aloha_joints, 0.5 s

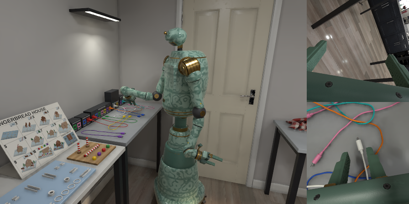R joints 20 -6 17 89 5 -144 -29, 355 -411 933, -36 -53 -77, -83 56 0, 32. L joints -18 -2 9 40 8 -107 73, -166 320 691, -90 31 -32, -2 69 72, 110. Torso joints 461. Base. Camera 486 1391 1437, -18 -95 -26, -98 18 1
[-0.309, -0.030, 0.164, 0.691, 0.132, -1.860, 1.271, 1.00, 0.344, -0.100, 0.300, 1.552, 0.091, -2.514, -0.514, 0.29, 0.461, 0.000, 0.000, 0.000]

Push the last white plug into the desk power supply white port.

[-0.309, -0.030, 0.165, 0.690, 0.132, -1.860, 1.271, 1.00, 0.213, 0.013, 0.232, 1.550, 0.152, -2.345, -0.590, 0.20, 0.460, 0.000, 0.000, 0.000]
